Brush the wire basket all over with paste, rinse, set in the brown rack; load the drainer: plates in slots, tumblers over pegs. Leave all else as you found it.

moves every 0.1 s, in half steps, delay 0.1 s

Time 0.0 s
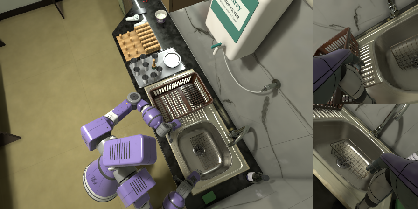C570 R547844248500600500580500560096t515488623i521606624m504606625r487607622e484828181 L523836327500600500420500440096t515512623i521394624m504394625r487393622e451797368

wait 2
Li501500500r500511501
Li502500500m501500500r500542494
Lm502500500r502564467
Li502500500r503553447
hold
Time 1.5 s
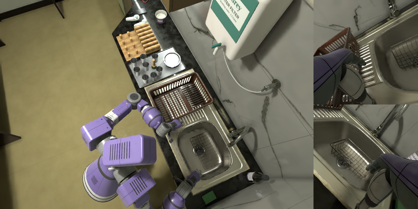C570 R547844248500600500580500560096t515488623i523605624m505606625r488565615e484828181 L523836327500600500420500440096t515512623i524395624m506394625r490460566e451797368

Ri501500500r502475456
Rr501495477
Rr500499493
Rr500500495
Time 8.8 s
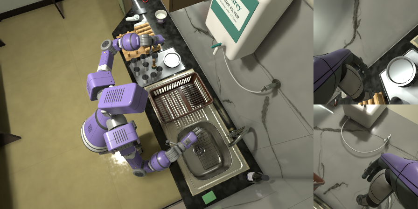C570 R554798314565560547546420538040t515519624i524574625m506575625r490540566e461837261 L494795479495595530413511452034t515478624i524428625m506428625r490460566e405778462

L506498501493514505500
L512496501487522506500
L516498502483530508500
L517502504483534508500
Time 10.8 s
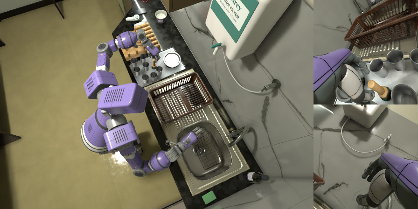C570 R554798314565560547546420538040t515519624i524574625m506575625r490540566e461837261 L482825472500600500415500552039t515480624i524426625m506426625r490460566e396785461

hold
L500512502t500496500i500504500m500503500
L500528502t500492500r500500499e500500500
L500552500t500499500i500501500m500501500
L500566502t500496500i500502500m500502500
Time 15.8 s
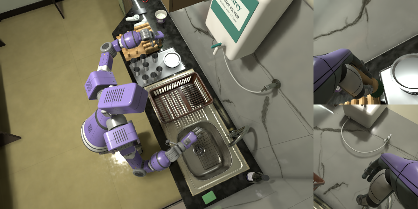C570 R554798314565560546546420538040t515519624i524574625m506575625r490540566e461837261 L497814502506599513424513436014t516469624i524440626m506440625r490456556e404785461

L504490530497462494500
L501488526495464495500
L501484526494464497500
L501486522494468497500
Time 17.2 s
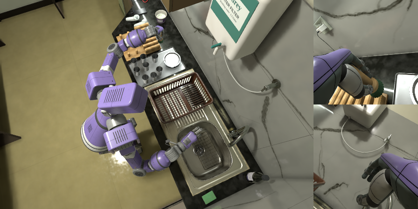C570 R554798315565560547546420538040t515519624i524574625m506575625r490540566e460837263 L497809512505599509456511411014t516469624i524440626m506440625r490456556e414786463

L500500502 B502517500
B502520500
B503523500
B503526501
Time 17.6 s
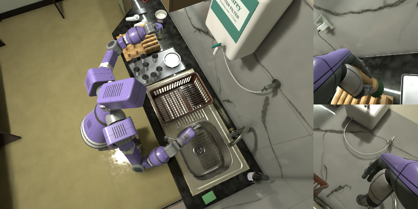C570 R552798323565560547546420538040t515519624i524574625m506575625r490540566e458837271 L494809520505599509456511411014t516469624i524440626m506440625r490456556e412786471

B503528501
B504531500
B504533500
B504535500
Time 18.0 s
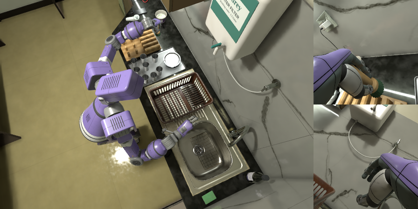C570 R548798335565560547546420538040t515519624i524574625m506575625r490540566e454837284 L491809532505599509456511411014t516469624i524440626m506440625r490456556e408786484

B504536500
B505537500
B505537501
B505538501
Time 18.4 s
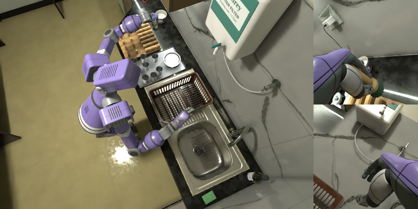C570 R543798351565560547546420539040t515519624i524574625m506575625r490540566e450837299 L486810548505599509456511411014t516469624i524440626m506440625r490456556e403786499

B504540500
B504540500
B505539500
Lt501486496i498510496m500505498 B505538501
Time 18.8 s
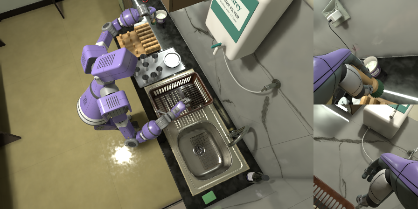C570 R538798367565560547546420539040t515519624i524574625m506575625r490540566e445837316 L481810564505599509456511411014t516469624i524440626m506440625r490456556e398786515

B504537501
B504536500
Lt501485495 B504535500
B504532500
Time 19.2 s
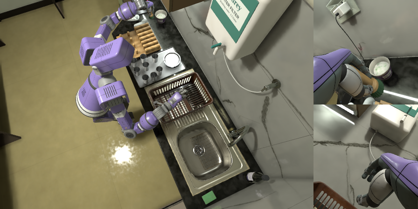C570 R534798383565560547546420539040t515519624i524574625m506575625r490540566e440837331 L476809580505599509456511411014t515469624i524441626m506440625r490456556e394786531

Lt501484495m500506498 B504530500
Lt502483495 B504528500
Li498511496m500507497 B503525501
B502522501
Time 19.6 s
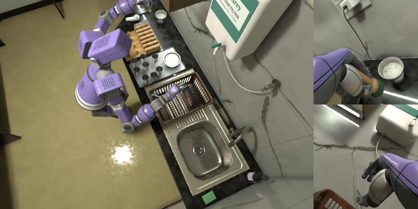C570 R531798395565560547546420539040t515519624i524574625m506575625r490540566e437837343 L472810592505599509456511411014t515469624i524441626m506440625r490456556e390786543

L500498498 B502519500
B502516500
B502513500
B501509500
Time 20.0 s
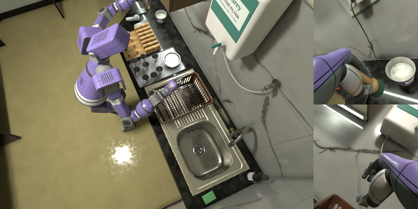C570 R528798403565560547546420539040t515519624i524574625m506575625r490540566e435837350 L470809600505599509456511411014t515469624i525441625m506440625r490456556e388786550

Lt502485495i497510496m500506497 B501506500
hold
hold
Lt503483494m499507497
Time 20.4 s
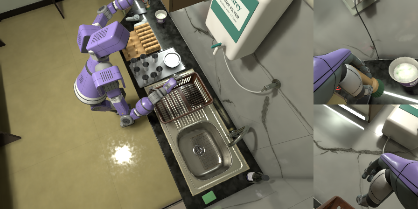C570 R528798405565560547546420539040t515519624i524574625m506575625r490540566e434837352 L469809602505599509456511411014t515470624i524441625m507440625r490456556e387786551

Lt503481494i498511496
Lt503480494i497512496m499508497
Lt503480493
hold
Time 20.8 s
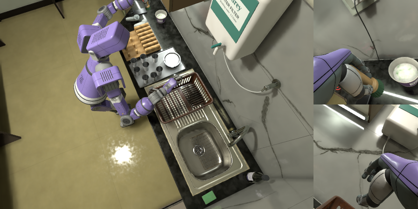C570 R528798405565560547546420539040t515519624i524574625m506575625r490540566e434837352 L469809602505599509456511411014t515469624i524440626m506440625r490456556e387786551

Lt502482494
hold
Lt501484495m500507497
L502500502
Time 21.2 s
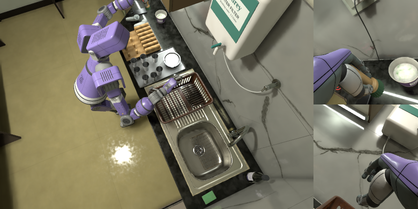C570 R528798405565560547546420539040t515519624i524574625m506575625r490540566e434837352 L469809602505599509456511411014t516469624i523440626m505440625r490456556e387786551

L517498506500502500500t501485495i498512495m501506497
L538494511500506502500i499511496
L568496516498508502500
L591502517498508500500t502483495i498511496
